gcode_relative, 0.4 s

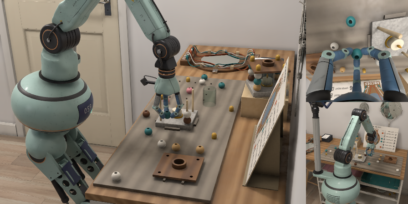R 436 -128 882, -1 0 -100, 61 79 -1, 23, tips 0 -20 145, 17 10 144, -17 9 144. Base. Camera 832 -1617 1640, -26 87 -42, 96 27 -3

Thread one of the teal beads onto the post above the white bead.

G91 G1 X36.1 Y43.4 Z61.4 A0.0 B0.0 C0.0 S7.9
